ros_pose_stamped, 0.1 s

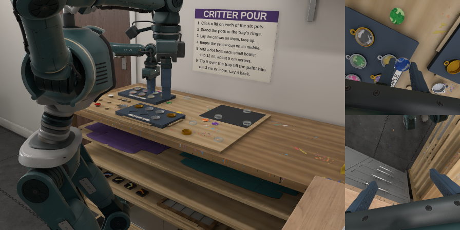R 325 -261 302, 0 0 -100, 0 100 0, 110. L 277 536 77, 1 1 -100, -46 -89 -1, 31. Base. Camera 300 -1020 500, 5 94 -34, 100 -5 2
right_pose: {position: {x: 0.3245, y: -0.2606, z: 0.3022}, orientation: {x: 0.000, y: 1.000, z: 0.000, w: 0.000}}
right_gripper: {position: 0.1100}
left_pose: {position: {x: 0.2773, y: 0.5355, z: 0.0768}, orientation: {x: -0.971, y: 0.238, z: -0.003, w: 0.004}}
left_gripper: {position: 0.0308}
base: {forward: 0.0000, left: 0.0000, turn_left: 0.000}

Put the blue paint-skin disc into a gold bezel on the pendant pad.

right_pose: {position: {x: 0.3246, y: -0.2607, z: 0.3020}, orientation: {x: 0.000, y: 1.000, z: 0.000, w: 0.000}}
left_pose: {position: {x: 0.2526, y: 0.4831, z: 0.0728}, orientation: {x: -0.994, y: 0.113, z: -0.002, w: 0.000}}
left_gripper: {position: 0.0275}
base: {forward: -0.0002, left: -0.0001, turn_left: 0.000}
